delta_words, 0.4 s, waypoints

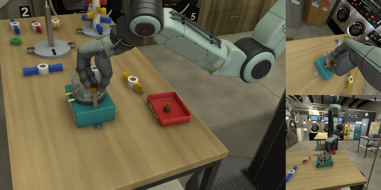R -95 432 620, -3 100 2, -79 -4 62, 15, tips 16 38 148, 31 73 149, 7 70 149, -13 52 68. Camera 567, 5 59 80, 100 -8 0

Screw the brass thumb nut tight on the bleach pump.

R left 2 up 1 near 2 cw 27 close 15t507510498i499496499m500496498r500500500
